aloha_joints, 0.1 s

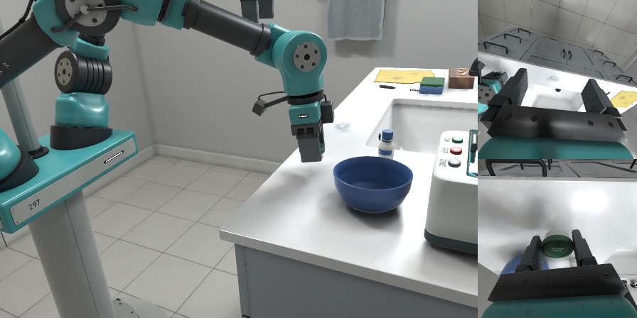R joints -23 63 63 -25 57 29, 783 18 49, 13 1 -99, -13 99 0, 49. L joints -12 19 96 -21 71 20, 578 277 282, 0 0 -100, 0 100 0, 94. Camera 974 -705 372, -40 82 -41, 91 41 -8
[-0.208, 0.333, 1.667, -0.364, 1.238, 0.345, 1.00, -0.403, 1.099, 1.106, -0.435, 0.992, 0.503, 0.52]

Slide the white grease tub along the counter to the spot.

[-0.208, 0.333, 1.667, -0.363, 1.238, 0.345, 1.00, -0.450, 1.176, 0.970, -0.414, 1.059, 0.515, 0.46]
